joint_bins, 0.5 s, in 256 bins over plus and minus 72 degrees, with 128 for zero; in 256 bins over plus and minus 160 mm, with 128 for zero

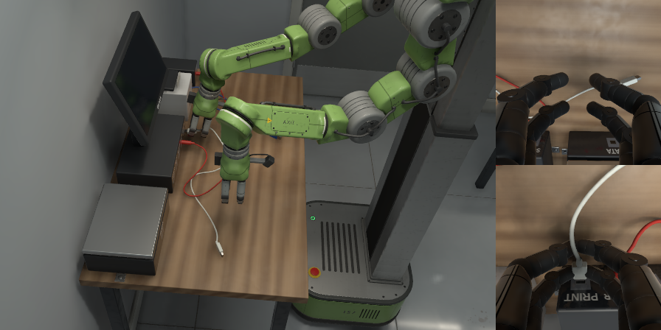R joints -27 16 35 36 21 -89 -37, 584 35 38, 22 1 -98, -2 100 1, 0, tips 19 -5 143, 18 5 143, -18 14 146, -18 -12 146. L joints 19 -16 55 67 51 -136 -58, 453 327 110, 0 0 -100, -1 100 0, 22, tips 18 19 147, 18 -19 147, -18 -18 146, -18 18 146. Torso joints 792. Base. Camera 419 1145 1086, 0 -69 -73, -100 -7 6

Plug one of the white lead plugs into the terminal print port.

128 131 125 127 125 132 127 3 128 113 135 128 147 140 128 147 139 128 109 140 128 128 128 128 128 128 128 44 128 128 128 128 128 128 128 128 128 128 128 128 128 128 128 128
